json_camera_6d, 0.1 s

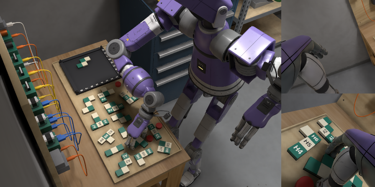R -14 213 1424, -4 64 77, -70 53 -48, 62, tips 15 8 125, 24 85 126, 6 85 126, -10 40 66. L 328 110 986, -2 63 78, 76 -49 42, 96, tips 15 12 123, 21 -106 124, 4 -106 125, -13 -107 122. Base. Camera 1260, 2 -63 -77
{"right": {"position": [-0.014, 0.213, 1.424], "rotation": [0.714, 0.555, -0.427, -0.699, 0.534, -0.475], "gripper": 0.062, "thumb": [0.015, 0.008, 0.125], "index": [0.024, 0.085, 0.126], "middle": [0.006, 0.085, 0.126], "ring": [-0.010, 0.040, 0.066]}, "left": {"position": [0.328, 0.110, 0.986], "rotation": [-0.646, -0.602, 0.469, 0.763, -0.491, 0.421], "gripper": 0.096, "thumb": [0.015, 0.012, 0.123], "index": [0.021, -0.106, 0.124], "middle": [0.004, -0.106, 0.125], "ring": [-0.013, -0.107, 0.122]}, "base": [0.000, 0.000, 0.000]}

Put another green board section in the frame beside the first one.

{"right": {"position": [-0.014, 0.213, 1.424], "rotation": [0.714, 0.554, -0.427, -0.699, 0.534, -0.476], "gripper": 0.060, "thumb": [0.015, 0.010, 0.125], "index": [0.024, 0.083, 0.126], "middle": [0.006, 0.083, 0.126], "ring": [-0.010, 0.040, 0.066]}, "left": {"position": [0.328, 0.110, 0.986], "rotation": [-0.646, -0.602, 0.469, 0.763, -0.491, 0.421], "gripper": 0.096, "thumb": [0.015, 0.012, 0.123], "index": [0.021, -0.106, 0.124], "middle": [0.004, -0.106, 0.125], "ring": [-0.013, -0.107, 0.122]}, "base": [0.000, 0.000, 0.000]}
